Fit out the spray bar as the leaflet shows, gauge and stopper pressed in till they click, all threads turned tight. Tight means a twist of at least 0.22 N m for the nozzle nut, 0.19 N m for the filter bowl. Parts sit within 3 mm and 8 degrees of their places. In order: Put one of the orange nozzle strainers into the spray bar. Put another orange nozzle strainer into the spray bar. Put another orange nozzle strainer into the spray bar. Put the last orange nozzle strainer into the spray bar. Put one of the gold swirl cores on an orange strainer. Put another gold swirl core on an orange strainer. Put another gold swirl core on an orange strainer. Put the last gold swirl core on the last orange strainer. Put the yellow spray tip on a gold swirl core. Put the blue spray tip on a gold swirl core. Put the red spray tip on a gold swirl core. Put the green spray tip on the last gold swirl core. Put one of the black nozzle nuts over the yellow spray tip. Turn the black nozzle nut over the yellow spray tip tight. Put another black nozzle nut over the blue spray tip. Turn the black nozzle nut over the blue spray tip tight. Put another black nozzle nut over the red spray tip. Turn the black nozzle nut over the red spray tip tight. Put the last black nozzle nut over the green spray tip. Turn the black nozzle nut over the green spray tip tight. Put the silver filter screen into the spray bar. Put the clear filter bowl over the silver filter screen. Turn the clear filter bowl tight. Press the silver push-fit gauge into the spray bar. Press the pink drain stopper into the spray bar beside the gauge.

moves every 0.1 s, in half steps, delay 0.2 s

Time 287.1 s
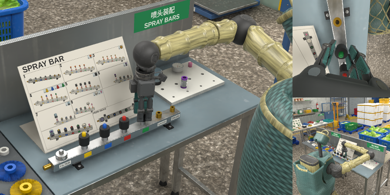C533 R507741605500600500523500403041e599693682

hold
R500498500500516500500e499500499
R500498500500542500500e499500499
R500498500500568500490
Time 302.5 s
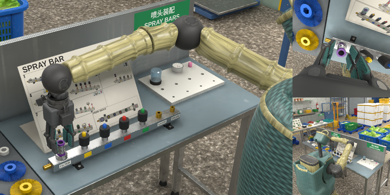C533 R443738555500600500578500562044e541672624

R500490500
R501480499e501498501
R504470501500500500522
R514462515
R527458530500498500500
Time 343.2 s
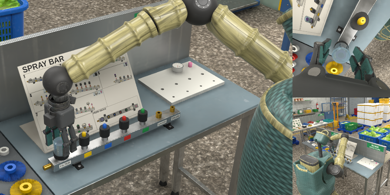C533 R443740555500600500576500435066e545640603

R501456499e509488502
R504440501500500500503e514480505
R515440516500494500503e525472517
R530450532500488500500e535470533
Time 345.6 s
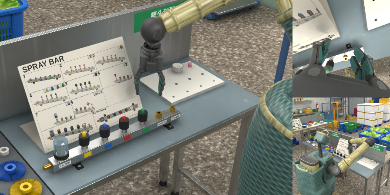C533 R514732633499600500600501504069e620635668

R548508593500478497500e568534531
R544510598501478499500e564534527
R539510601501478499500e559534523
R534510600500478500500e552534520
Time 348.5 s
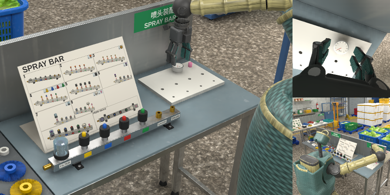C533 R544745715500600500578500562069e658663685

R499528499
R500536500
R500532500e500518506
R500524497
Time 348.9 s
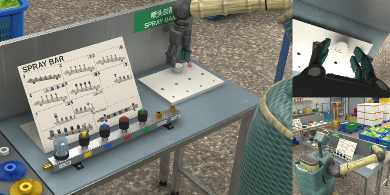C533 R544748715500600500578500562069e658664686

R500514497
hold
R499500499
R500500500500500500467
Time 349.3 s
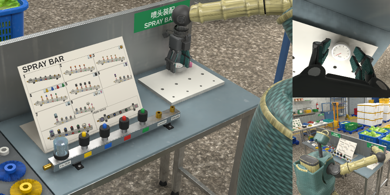C533 R544754715500600500578500562069e657667687

hold
hold
hold
hold
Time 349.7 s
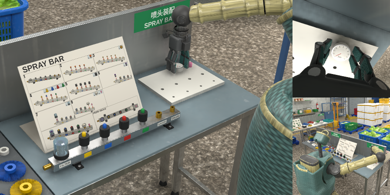C533 R544754715500600500578500562053e657667687

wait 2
R499494499
R499488499
R500480497
R500472494
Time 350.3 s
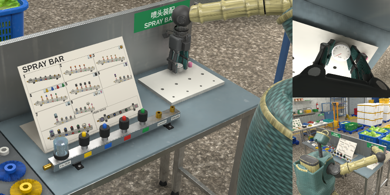C533 R544754715500600500578500562047e657667687

R496468480
R489468461
R480474435e497484495
R475478414e491484495
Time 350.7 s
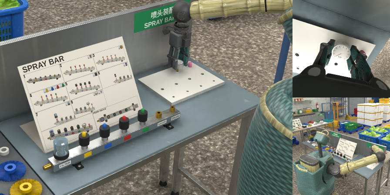C533 R544749714500600500578500562047e658664686

R474484402e484480494
R471484400e480478493
R470486398e475476492
R470488398499498501500e471476490
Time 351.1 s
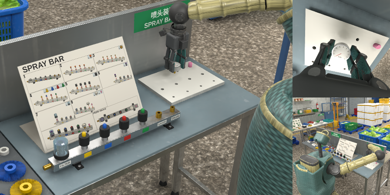C533 R539744697500600501578500562047e656660684

R473488398e468476491
R473488398e464476489
R473488398e458476487
R471490400e454476486
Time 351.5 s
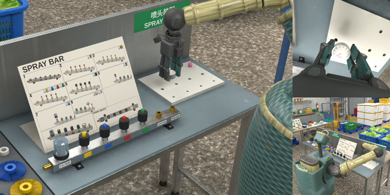C533 R533741675500600501578500563047e650655682

R471488400e449474485
R473488398e446472482
R471488397e446474479
R471488400e443474476
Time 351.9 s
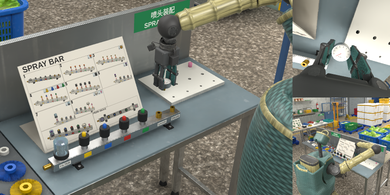C533 R527739654500600501578500563047e640649679

R473490407e445476478
R476490415e448478478
R483494434e461484481
R487494457e474490487
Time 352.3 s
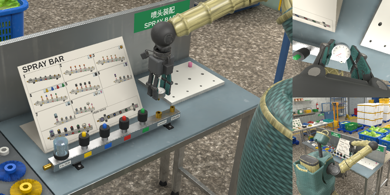C533 R521737633500600501578500563047e628643674

R493496478
R498498490
hold
hold
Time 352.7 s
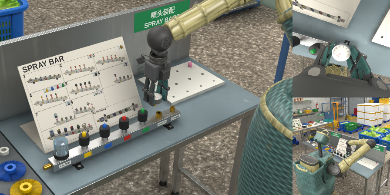C533 R518736622500600500578500563047e621640671

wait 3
R500500500
hold
hold
R500500500
hold
hold
R504500493
R510502485
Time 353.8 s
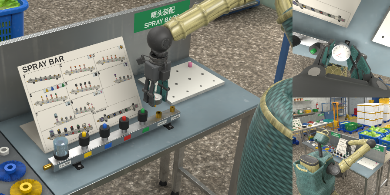C533 R518736622500600500578500563047e621640671

R516506476
R518508473
R513506479
R506504490
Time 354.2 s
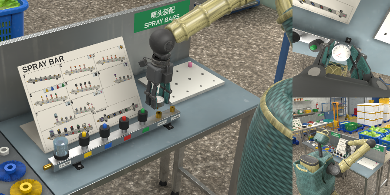C533 R521737619500600500578500563047e621639671

R503508497e499510504
R500510500
R500512500
R499512499
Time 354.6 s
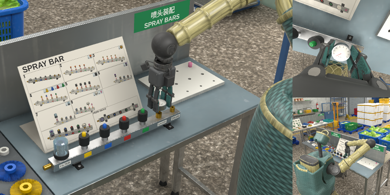C533 R522739617500600500578500563047e621639671

hold
R500502500
hold
hold
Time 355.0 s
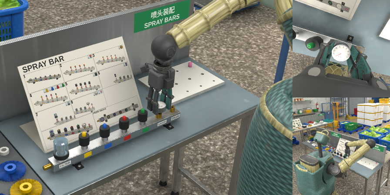C533 R522741617500600500578500563047e620640671

R500506500
R500514500
R500518500
R500520500
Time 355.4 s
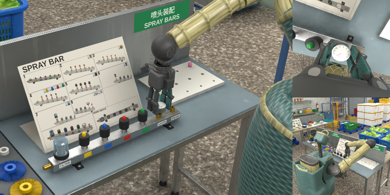C533 R522741617499600500578500563047e620640671

R500528500e491516508
R500534500
hold
hold
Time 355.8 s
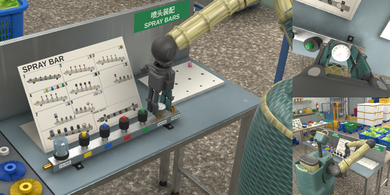C533 R522742617499600500578500563047e619641671

hold
R500518500
R500508500
R500500500
R500496500
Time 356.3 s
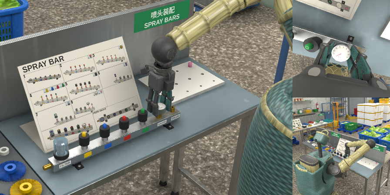C533 R522742617499600500578500563047e619641671

hold
R500494500
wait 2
R500496500
R500498500499500499516
R500500500
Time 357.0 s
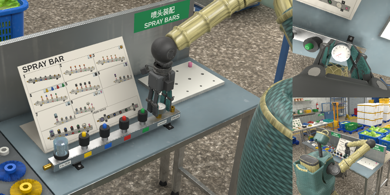C533 R522742617499600500578500563047e620640671

hold
hold
R500500500
R500494500
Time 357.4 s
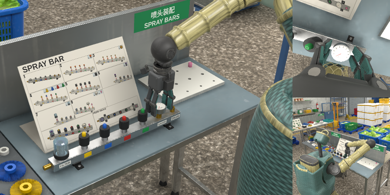C533 R522742617500600500578500563063e620640671

R501488499
R501476499e508496499
R501466501500500500473e514494499
R505460518e528492501
R512460540e543494506
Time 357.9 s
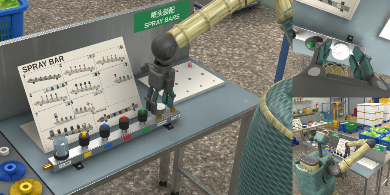C533 R522740617500600500578500563063e621640671

R524472569e561508519
R533492593e570522527
R535506606e571532528
R533512604e568534526
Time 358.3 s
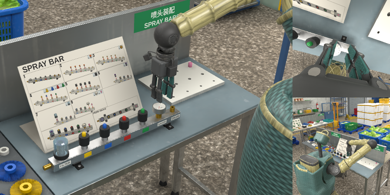C533 R525732625500600500578501563036e630639673

R535516603e564532522
R535516603e561532519
R533516604e556532518
R533516604e552532514
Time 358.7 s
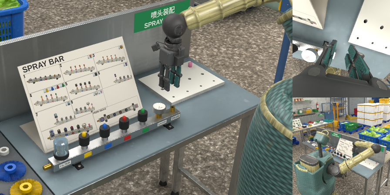C533 R532734648500600499578501563036e645646679

R534514603e549530511
R535514603e545530510
R533514604503500500500e540528509
R533516604e536528508
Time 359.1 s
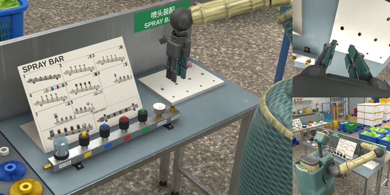C533 R540738670500600499578501563036e657654682

R535516603e532526507
R535516603e527524505
R533514601e522524506
R533514601e519524506
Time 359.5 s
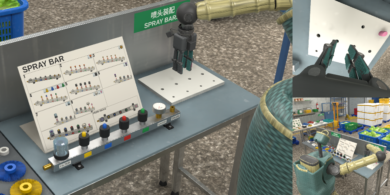C533 R548741693500600499578501563036e665660684

R531514597e513522506
R530514590e506518505
R523510571e503510503
R514506547e500508503
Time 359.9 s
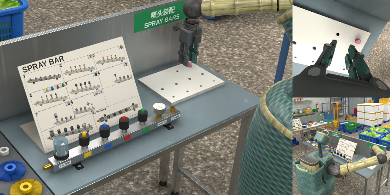C533 R555744715500600499578501563036e670665685

R506502524
R502500510
hold
hold
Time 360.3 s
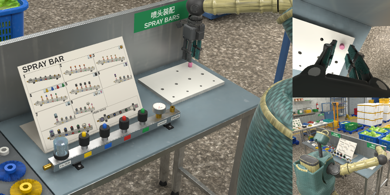C533 R559746726500600499578501563036e670667686

hold
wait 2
R500498497
hold
hold
